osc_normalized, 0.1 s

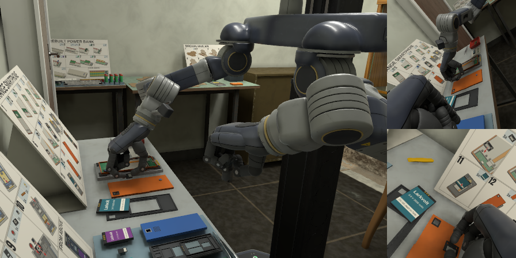R 492 41 23, -5 14 -99, 100 3 -5, 3, tips 18 33 106, 18 59 108, 6 44 66, -10 41 60, -21 40 53. L 367 314 139, 12 -32 -94, -33 88 -34, 0, tips 21 -44 80, 17 -48 124, 6 -44 75, -10 -40 66, -22 -39 60. Base. Camera 611 757 380, -36 -88 -30, -93 36 3

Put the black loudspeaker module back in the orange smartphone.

[-0.051, -0.059, 0.024, 0.007, -0.011, -0.014, 1.00, 0.000, 0.000, 0.000, 0.000, 0.000, 0.000, 0.000, 0.000, 0.000, 0.000, 0.000, 0.000, 0.000, 0.000, 0.000, 0.000, 0.000, 0.000, 0.000, 0.000, 0.000, 1.00, 0.000, 0.000, 0.000, 0.000, 0.000, 0.000, 0.000, 0.000, 0.000, 0.000, 0.000, 0.000, 0.000, 0.000, 0.000, 0.000, 0.000, 0.000]
